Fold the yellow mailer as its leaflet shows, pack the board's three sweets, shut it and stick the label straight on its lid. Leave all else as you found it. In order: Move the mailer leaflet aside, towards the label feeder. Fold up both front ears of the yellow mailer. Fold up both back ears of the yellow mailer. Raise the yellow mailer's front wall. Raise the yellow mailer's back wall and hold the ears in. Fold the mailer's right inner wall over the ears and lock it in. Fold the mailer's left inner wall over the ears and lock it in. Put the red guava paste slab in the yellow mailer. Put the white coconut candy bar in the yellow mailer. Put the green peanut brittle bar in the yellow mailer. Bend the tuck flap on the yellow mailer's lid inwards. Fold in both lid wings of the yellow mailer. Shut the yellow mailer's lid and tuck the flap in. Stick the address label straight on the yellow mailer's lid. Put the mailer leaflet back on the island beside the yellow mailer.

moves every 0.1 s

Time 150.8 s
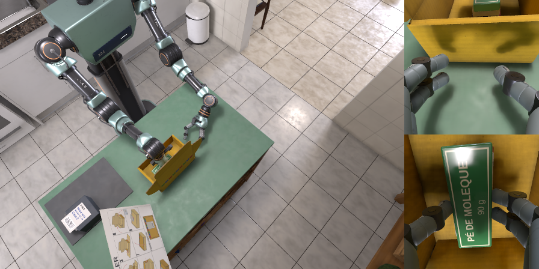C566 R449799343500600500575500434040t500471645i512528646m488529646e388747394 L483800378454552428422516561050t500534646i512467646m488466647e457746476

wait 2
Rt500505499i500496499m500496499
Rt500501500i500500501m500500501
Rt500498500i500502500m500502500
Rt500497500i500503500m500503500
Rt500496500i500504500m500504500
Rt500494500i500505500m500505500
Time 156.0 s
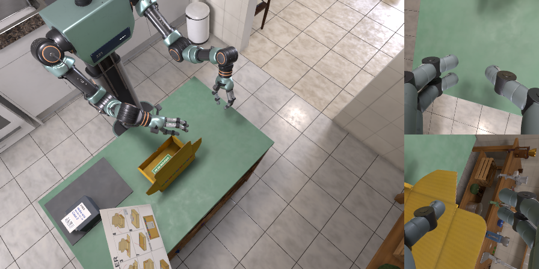C566 R475738361582556496556417498060t500461646i512538646m488538646e381755406 L522751403497590457422525558030t500524646i512477646m488477646e470735473

B502445496
B502439495
B502438495
B502441495
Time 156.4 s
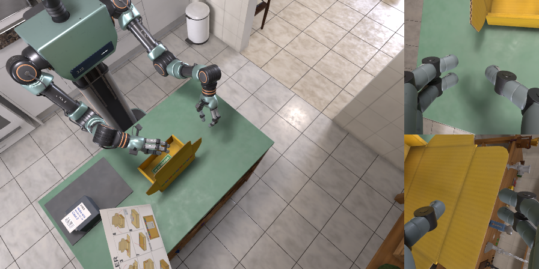C566 R456738337583556495556417497060t500461646i512538646m488538646e365755387 L504750378497591458423525559030t500524646i512477646m488477646e455735453

B502450496
B502462497
B501476498
hold
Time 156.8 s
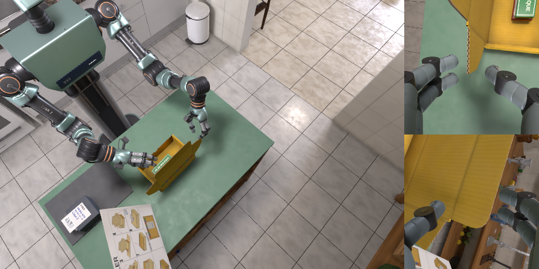C566 R446738325583556494556417496060t500461646i512538646m488538646e354755374 L494750366497591458424525560030t500524646i512477646m488477646e444735439

hold
hold
hold
L497499498
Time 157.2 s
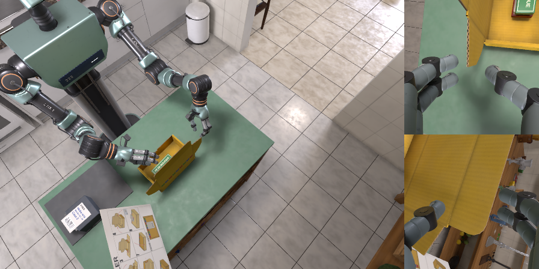C566 R448738328582556494556417497060t500461646i512538646m488538646e354755374 L496751369496590457424525560030t500524646i512477646m488477646e444735439

hold
hold
hold
hold
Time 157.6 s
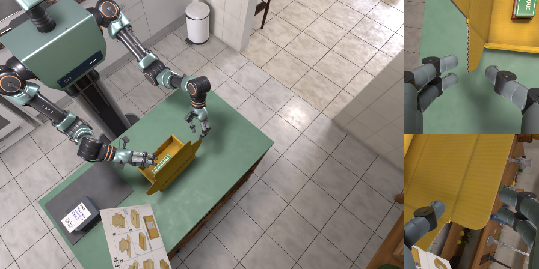C566 R447738326583556494556417496060t500461646i512538646m488538646e354755374 L495750367496591458424525560030t500524646i512477646m488477646e444735439

R521500496
R538504490
R534516489
R516527493500500499500
